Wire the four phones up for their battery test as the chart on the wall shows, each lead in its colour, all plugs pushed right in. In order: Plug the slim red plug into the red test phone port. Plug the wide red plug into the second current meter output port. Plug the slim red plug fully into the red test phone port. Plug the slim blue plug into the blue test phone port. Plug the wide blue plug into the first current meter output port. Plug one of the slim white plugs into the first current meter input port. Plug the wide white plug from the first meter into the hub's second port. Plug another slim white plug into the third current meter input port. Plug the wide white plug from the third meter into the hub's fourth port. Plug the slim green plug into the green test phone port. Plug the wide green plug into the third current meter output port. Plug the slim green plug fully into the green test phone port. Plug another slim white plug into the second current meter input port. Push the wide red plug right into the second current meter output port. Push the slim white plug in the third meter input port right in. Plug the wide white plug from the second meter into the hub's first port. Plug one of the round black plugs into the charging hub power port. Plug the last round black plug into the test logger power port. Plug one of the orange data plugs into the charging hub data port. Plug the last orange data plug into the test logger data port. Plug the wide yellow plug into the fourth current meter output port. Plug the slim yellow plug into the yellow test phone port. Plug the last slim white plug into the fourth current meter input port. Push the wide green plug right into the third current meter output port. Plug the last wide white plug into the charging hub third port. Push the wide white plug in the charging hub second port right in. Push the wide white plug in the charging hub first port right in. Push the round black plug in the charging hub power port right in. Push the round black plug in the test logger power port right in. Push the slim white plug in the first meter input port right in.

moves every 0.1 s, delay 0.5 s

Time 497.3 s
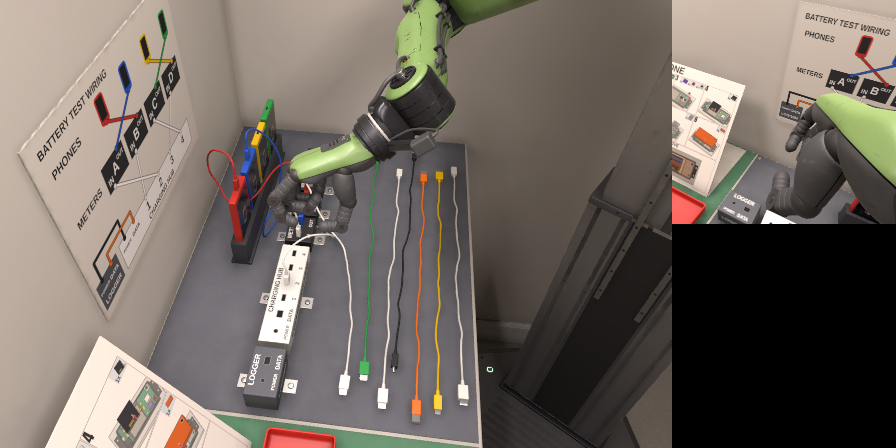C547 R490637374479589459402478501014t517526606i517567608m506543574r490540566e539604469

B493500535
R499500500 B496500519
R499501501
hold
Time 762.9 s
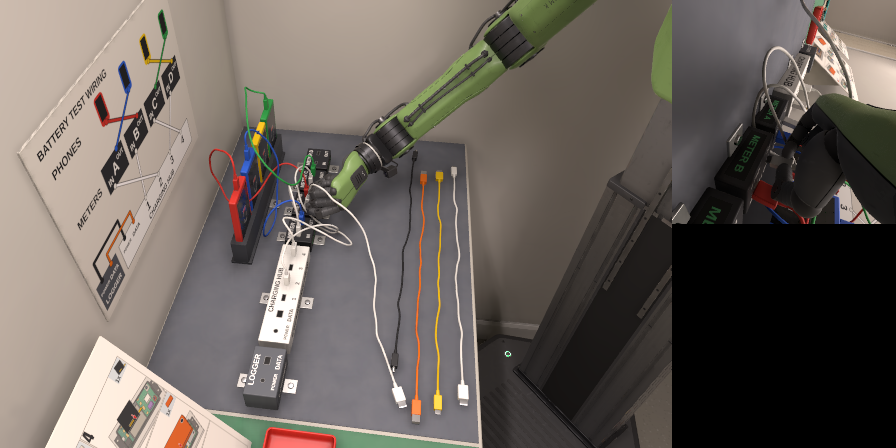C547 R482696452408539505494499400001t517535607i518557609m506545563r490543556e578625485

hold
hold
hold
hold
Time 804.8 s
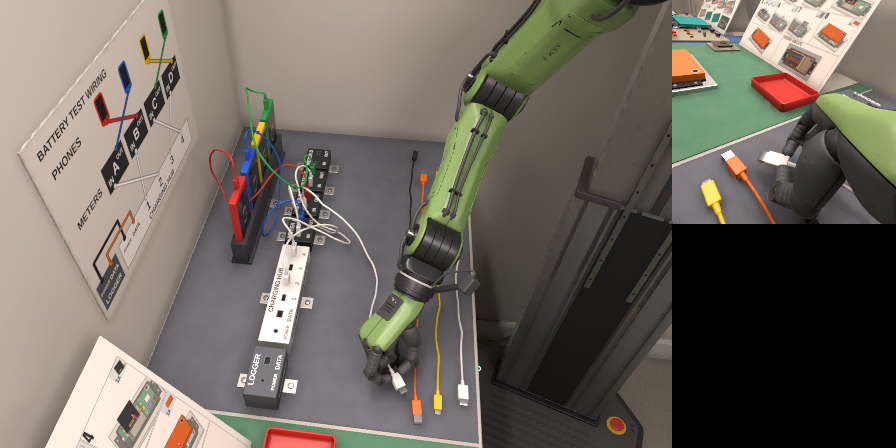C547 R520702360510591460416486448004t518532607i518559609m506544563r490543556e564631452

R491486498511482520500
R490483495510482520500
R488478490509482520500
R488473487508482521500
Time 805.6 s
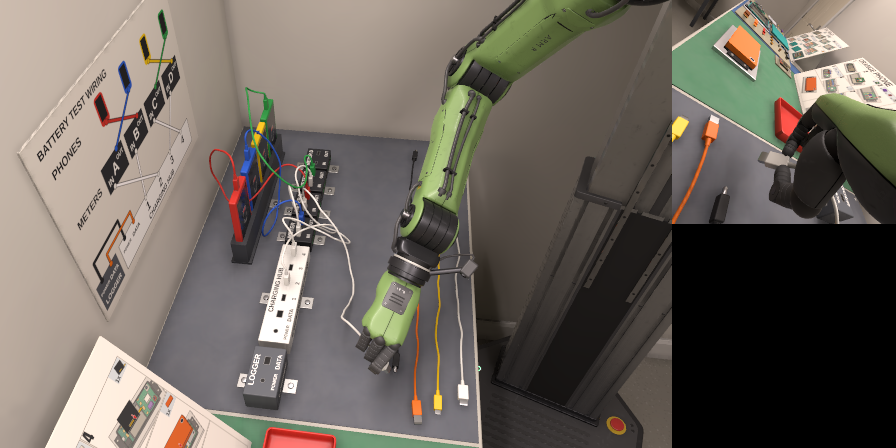C547 R512692362468594486470476408004t518532607i518559609m506545562r490543555e557626456

R498484491501495507500
R499493496500498503500
hold
hold
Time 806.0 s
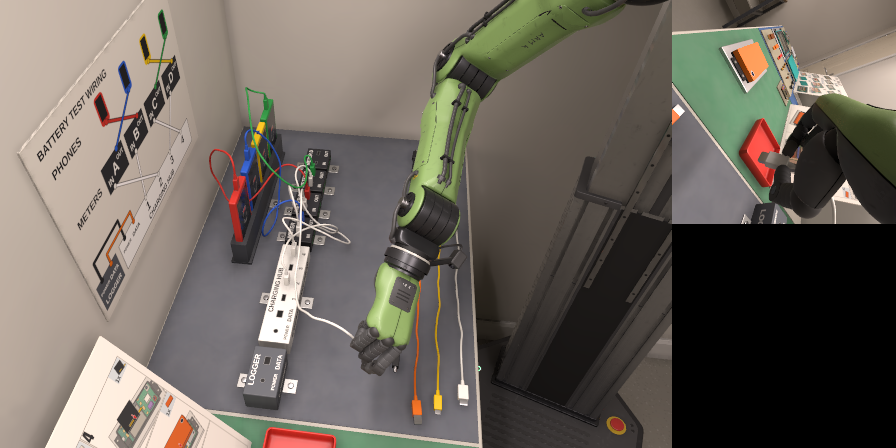C547 R506677354444581483501481402004t518532607i518559609m506545562r490543555e551624455

hold
B500500498
B500500488
B500500472
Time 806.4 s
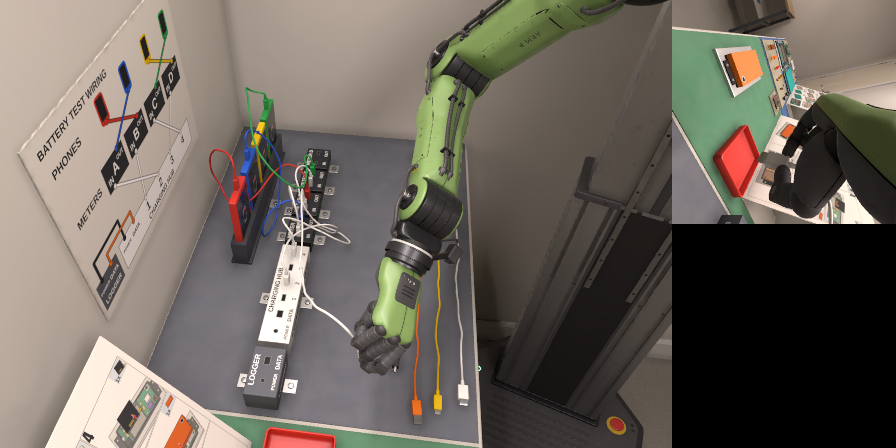C547 R505671351438576480510483402004t518532607i518559609m506545562r490543555e548623454

B500500455
R500500502 B500500442
B500500434
R500500501 B500500430
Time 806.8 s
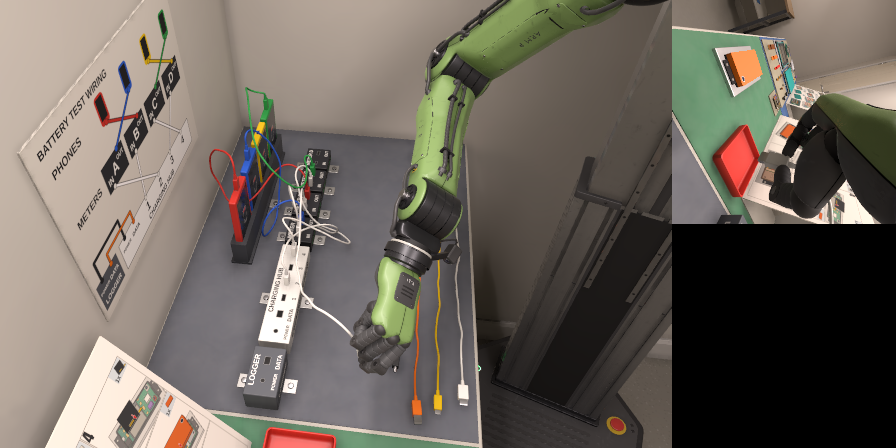C547 R505671351438576480510482402004t518532607i518559609m506545562r490543555e548623454

B500500431
B500500435
B500500444
B500500456
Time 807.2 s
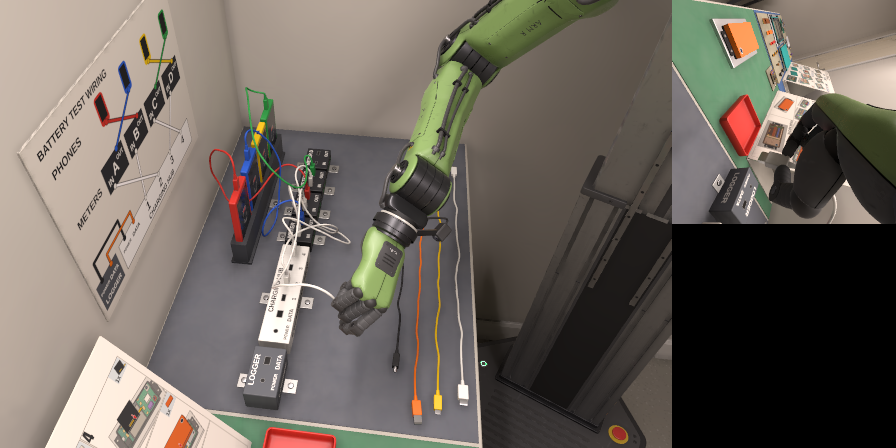C547 R498671370436576489496483402004t518532607i518559609m506545562r490543555e554623463

B500500472
R500500498 B500500488
R500500497
hold
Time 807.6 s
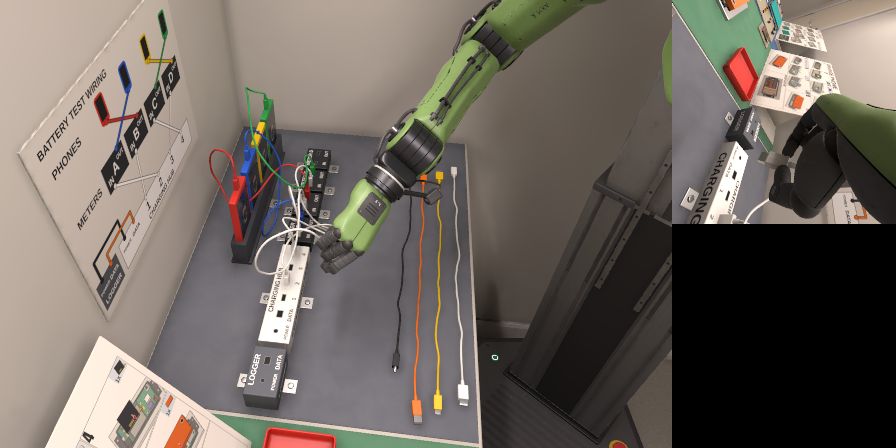C547 R493671397435576502476482404004t517532607i518559609m506545562r490543555e567623478

hold
hold
hold
R496502498502498503500
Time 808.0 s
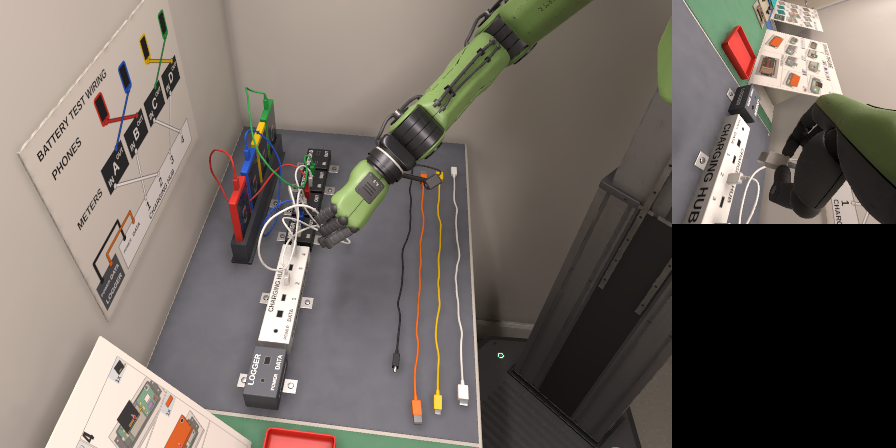C547 R493671406435576507470482406004t517532607i518559609m506545562r490543555e574623483

R491505495505496507500
R489509491508494510500
R489512488511492512500
R494516484511491513500
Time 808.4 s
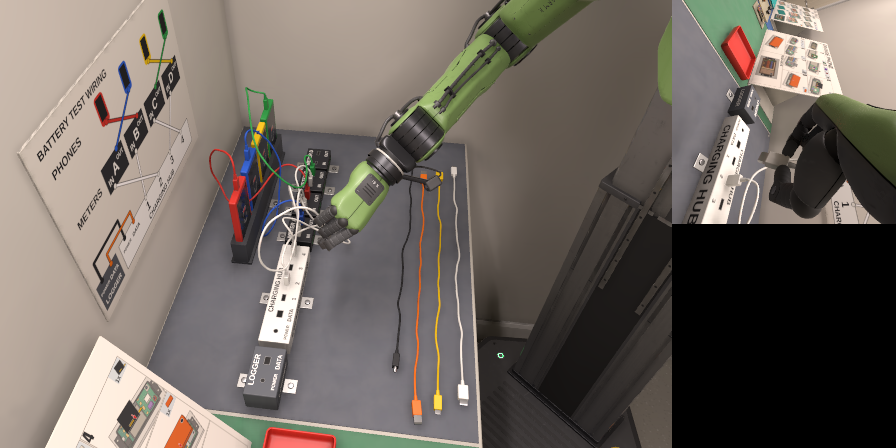C547 R493671406435576507470482406004t517532607i518559609m506545562r490543555e574624483

R499520481511492511500
R502527480511494508500
R502531482511496505500
R496525490508498502500i503488493
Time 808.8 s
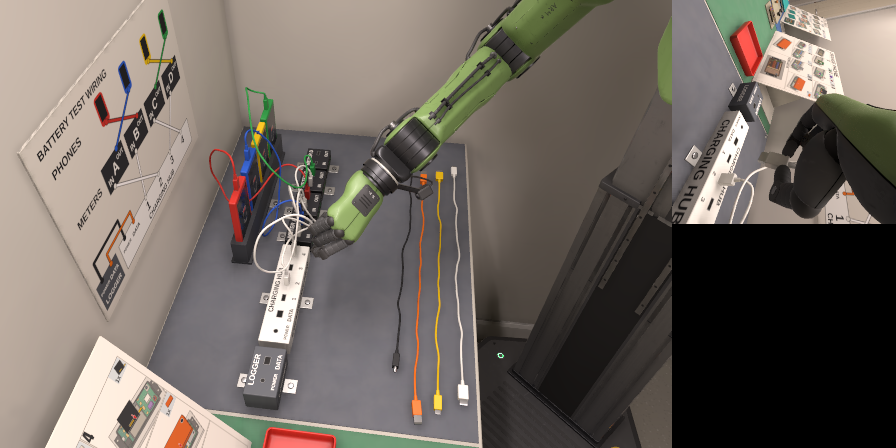C547 R489673403427568508478488403004t517532607i518559609m506545562r490543555e575627478

R490514499505500500500t501512494i503487492
R492505503t501514492i503485490
R498501502501500500500t501510495i499489493
Rt501509496i498490494
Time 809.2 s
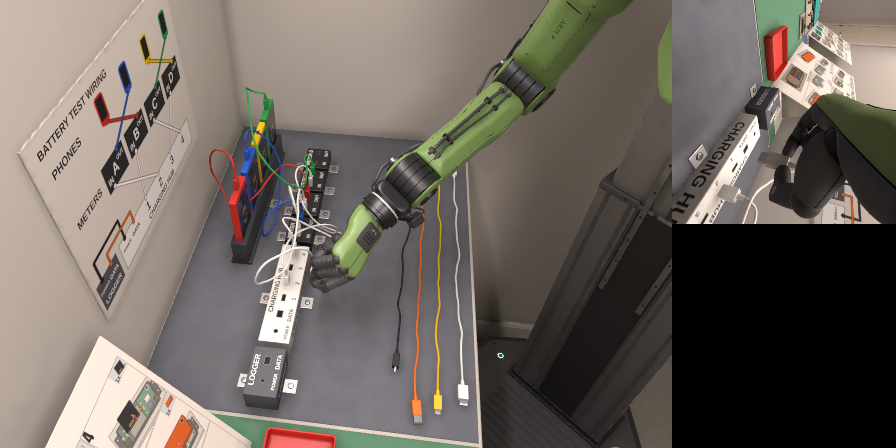C547 R487683395417555510489502401004t517532607i518559609m506545562r490543555e580636464

R501500500i501489494
hold
hold
hold
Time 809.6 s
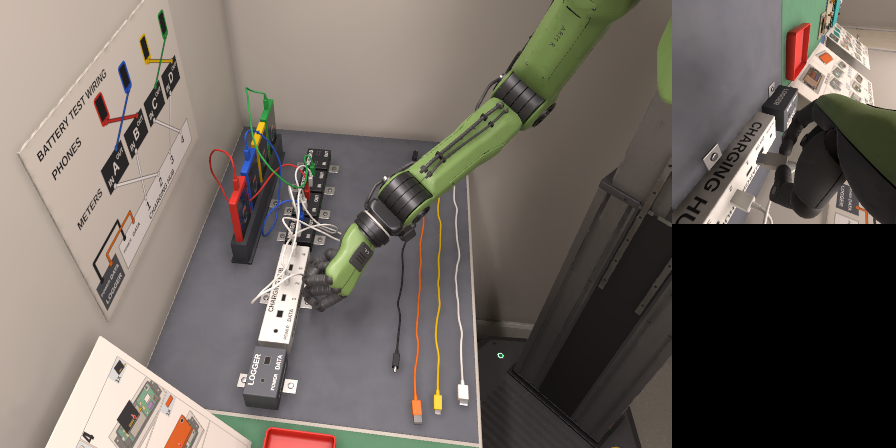C547 R484688395416553513490509401004t517533607i520558609m506545562r490543555e579638457

hold
hold
hold
R496504501496501501500
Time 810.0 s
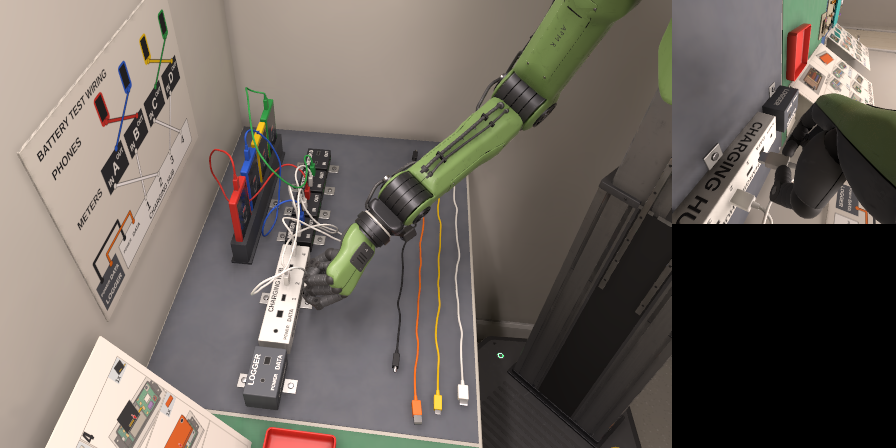C547 R484688395416553513490509401004t517533607i518559609m506545562r490543555e579638457

R491508503493501502500t502510495i503488493
R490509503495501502500
R491507501i502488493
R491504500
R490502501500501501500
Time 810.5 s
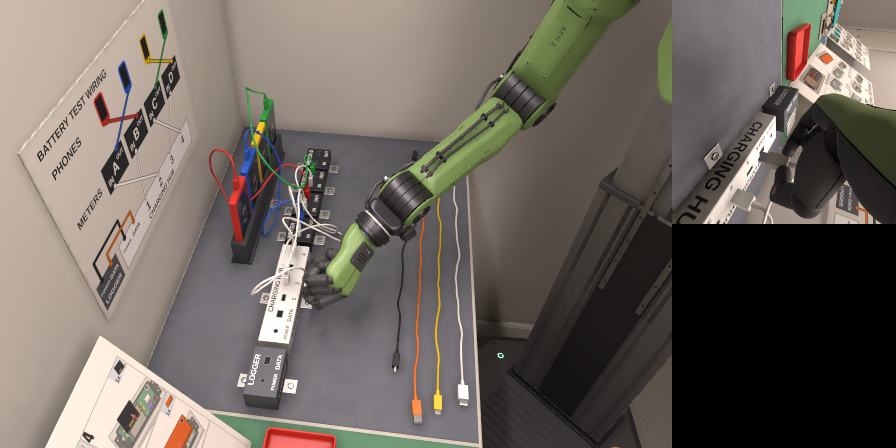C547 R484688395416553513490508401004t517532607i518559609m506545562r490543555e579638457

R490501501
R490500501
R492500501500501500500
R495500501
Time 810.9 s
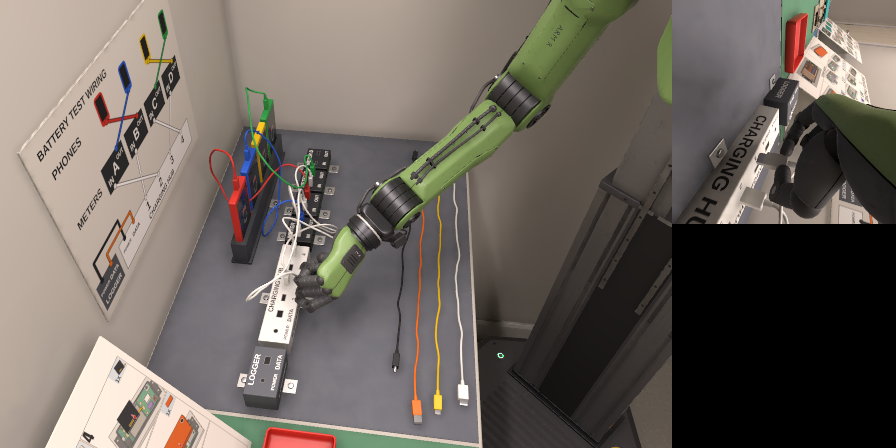C547 R480692396415552511488502401004t517532607i519558609m506545562r490543555e577638456

hold
hold
hold
hold
